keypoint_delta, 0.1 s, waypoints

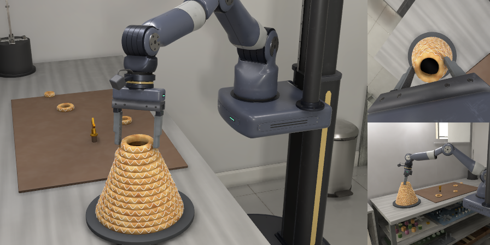R -107 527 1132, -6 97 -25, -98 0 22, 79. Base. Camera 725, 0 39 92, 100 0 0

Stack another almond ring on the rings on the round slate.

R499501500510501499491500502 B500499500
